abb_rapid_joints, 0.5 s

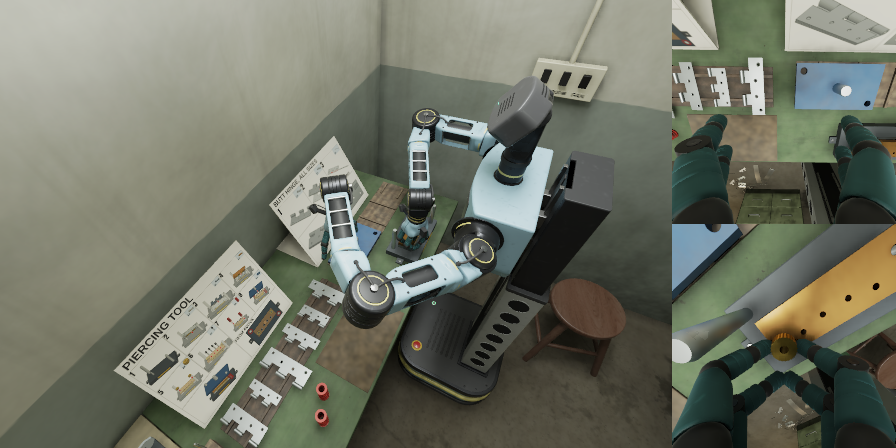R joints 90 10 -103 122 -97 79 57, 257 32 70, 0 0 -100, -56 -83 0, 21, tips 18 -18 130, 19 19 131, -19 6 127, -19 -6 127. L joints 112 61 -99 114 -76 95 -37, 424 237 221, 0 0 -100, 0 -100 0, 112, tips 19 66 131, 19 -66 131, -19 -66 131, -19 66 131. Torso joints 649. Base. Camera 84 742 1002, 37 -54 -75, -87 -49 -8
T_ROB_R: MoveAbsJ [90.5,9.5,-103.0,122.0,-96.7,78.9,57.2], vmax, fine, tool0;
T_ROB_R: g_MoveTo 20.6;
T_ROB_R: Set_thumb [18.5,-18.1,130.1];
T_ROB_R: Set_index [18.6,18.7,130.9];
T_ROB_R: Set_middle [-18.6,5.7,126.9];
T_ROB_R: Set_ring [-18.6,-6.1,126.9];
T_ROB_L: MoveAbsJ [111.9,60.7,-99.4,114.4,-76.4,94.6,-36.7], vmax, fine, tool0;
T_ROB_L: g_MoveTo 111.7;
T_ROB_L: Set_thumb [18.6,66.1,131.0];
T_ROB_L: Set_index [18.6,-66.1,131.0];
T_ROB_L: Set_middle [-18.6,-66.1,131.0];
T_ROB_L: Set_ring [-18.6,66.1,131.0];
Set_torso [649.1];
Set_base [0.0,0.0,0.0];

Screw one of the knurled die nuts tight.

T_ROB_R: MoveAbsJ [93.1,12.8,-104.8,125.6,-95.9,76.8,-2.7], vmax, fine, tool0;
T_ROB_R: g_MoveTo 29.5;
T_ROB_R: Set_thumb [18.5,-22.1,131.1];
T_ROB_R: Set_index [18.6,22.6,130.9];
T_ROB_R: Set_middle [-18.6,17.8,128.9];
T_ROB_R: Set_ring [-18.6,-18.1,128.9];
T_ROB_L: MoveAbsJ [111.9,60.8,-99.4,114.5,-76.4,94.5,-36.7], vmax, fine, tool0;
Set_base [-0.2,0.2,0.0];
